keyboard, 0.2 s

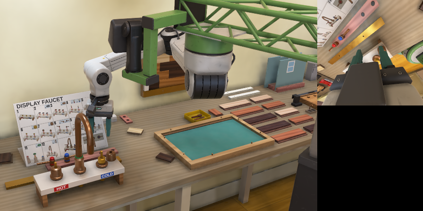R -196 716 1328, -1 100 0, 100 1 1, 50. Base. Camera 1670, 1 41 91, 100 -3 0

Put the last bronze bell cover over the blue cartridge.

> d27 f8 s27 q7
